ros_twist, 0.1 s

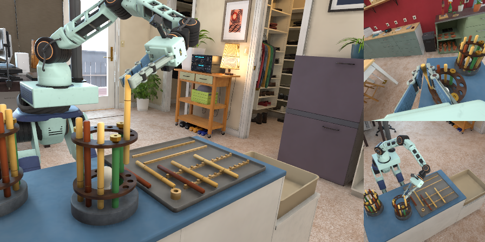R 687 -26 1061, 24 -85 -47, -96 -27 0, 15. Base. Camera 1232 -363 1131, -71 66 -25, 67 74 7

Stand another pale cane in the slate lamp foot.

twist: {linear: {x: -0.004, y: 0.008, z: -0.168}, angular: {x: 0.00, y: 0.00, z: 0.00}}
gripper: {position: 0.000}
cmd_vel: {linear: {x: 0.000, y: 0.000}, angular: {z: 0.00}}
